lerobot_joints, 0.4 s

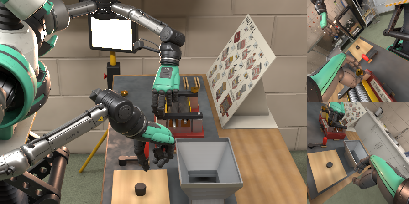R joints -24 82 41 132 88 -63 3, 415 -269 203, 0 0 -100, 82 57 0, 18, tips 15 31 124, 23 63 125, 6 64 125, -10 40 66, -21 39 60. L joints 100 48 -96 101 121 -62 -60, 453 72 146, 1 -1 -100, 24 97 -1, 16, tips 14 -31 124, 25 -61 125, 6 -63 125, -10 -43 56, -22 -42 51. Torso joints 216. Base. Camera 385 -1152 858, 3 87 -49, 100 -4 0
{"right_j1.pos": -24.1, "right_j2.pos": 81.9, "right_j3.pos": 40.9, "right_j4.pos": 132.1, "right_j5.pos": 88.2, "right_j6.pos": -63.2, "right_j7.pos": 3.0, "right_grip.pos": 19, "right_thumb_x.pos": 15.2, "right_thumb_y.pos": 30.8, "right_thumb_z.pos": 124.3, "right_index_x.pos": 23.4, "right_index_y.pos": 63.4, "right_index_z.pos": 124.9, "right_middle_x.pos": 5.7, "right_middle_y.pos": 63.7, "right_middle_z.pos": 125.0, "right_ring_x.pos": -10.1, "right_ring_y.pos": 40.2, "right_ring_z.pos": 65.9, "right_little_x.pos": -21.1, "right_little_y.pos": 38.8, "right_little_z.pos": 59.5, "left_j1.pos": 99.9, "left_j2.pos": 47.8, "left_j3.pos": -95.9, "left_j4.pos": 101.5, "left_j5.pos": 121.2, "left_j6.pos": -62.2, "left_j7.pos": -60.0, "left_grip.pos": 17, "left_thumb_x.pos": 13.8, "left_thumb_y.pos": -31.0, "left_thumb_z.pos": 123.8, "left_index_x.pos": 24.6, "left_index_y.pos": -61.4, "left_index_z.pos": 125.5, "left_middle_x.pos": 5.7, "left_middle_y.pos": -62.6, "left_middle_z.pos": 124.7, "left_ring_x.pos": -10.0, "left_ring_y.pos": -42.9, "left_ring_z.pos": 55.9, "left_little_x.pos": -21.8, "left_little_y.pos": -41.8, "left_little_z.pos": 51.1, "t1.pos": 215.8, "forward.pos": 0.0, "left.pos": 0.0, "turn_left.pos": 0.0}

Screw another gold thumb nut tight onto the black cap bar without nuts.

{"right_j1.pos": -23.8, "right_j2.pos": 81.5, "right_j3.pos": 41.5, "right_j4.pos": 132.4, "right_j5.pos": 88.5, "right_j6.pos": -63.9, "right_j7.pos": 3.0, "right_grip.pos": 19, "right_thumb_x.pos": 15.2, "right_thumb_y.pos": 31.3, "right_thumb_z.pos": 124.3, "right_index_x.pos": 23.3, "right_index_y.pos": 63.3, "right_index_z.pos": 125.0, "right_middle_x.pos": 5.8, "right_middle_y.pos": 63.7, "right_middle_z.pos": 124.9, "right_ring_x.pos": -10.2, "right_ring_y.pos": 40.2, "right_ring_z.pos": 66.0, "right_little_x.pos": -21.6, "right_little_y.pos": 38.7, "right_little_z.pos": 59.9, "left_j1.pos": 99.1, "left_j2.pos": 28.9, "left_j3.pos": -93.9, "left_j4.pos": 81.0, "left_j5.pos": 125.9, "left_j6.pos": -96.3, "left_j7.pos": -106.9, "left_grip.pos": 1, "left_thumb_x.pos": 16.9, "left_thumb_y.pos": -47.0, "left_thumb_z.pos": 118.3, "left_index_x.pos": 22.4, "left_index_y.pos": -52.7, "left_index_z.pos": 122.6, "left_middle_x.pos": 5.7, "left_middle_y.pos": -55.7, "left_middle_z.pos": 121.8, "left_ring_x.pos": -10.1, "left_ring_y.pos": -43.3, "left_ring_z.pos": 55.7, "left_little_x.pos": -21.2, "left_little_y.pos": -41.1, "left_little_z.pos": 51.3, "t1.pos": 213.0, "forward.pos": 0.0, "left.pos": 0.0, "turn_left.pos": 0.0}
